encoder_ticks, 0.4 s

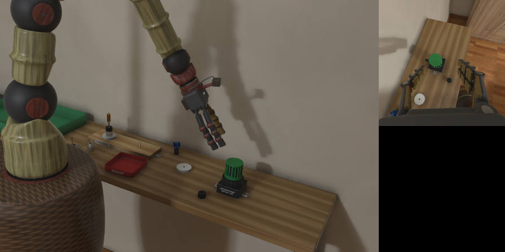R joints 9 9 22 118 -76 22 -66, 551 -183 212, 33 -43 -84, -79 -61 0, 90. Torso joints 260. Camera -360 -995 792, 63 66 -41, 74 -67 5
2147,2149,2301,3394,1182,2304,1296,90,260

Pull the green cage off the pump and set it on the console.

2149,2175,2332,3355,1137,2294,1332,90,260
